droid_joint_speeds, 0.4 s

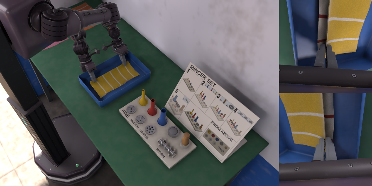R joints 70 3 -128 52 -70 -2 -20, 468 -185 30, -9 -41 -91, 20 89 -42, 2. L joints 46 10 -103 85 -40 -25 134, 256 -136 30, -9 -41 -91, -20 -88 42, 2. Torso joints 914. Base. Camera -347 -1009 1267, 45 39 -80, 64 -77 -1

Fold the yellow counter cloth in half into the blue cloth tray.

[0.00, 0.00, 0.00, 0.00, 0.00, 0.00, 0.00, 0.83, 0.00, 0.00, 0.00, 0.00, 0.00, 0.00, 0.00, 0.84, 0.000, 0.000, 0.000, 0.000]
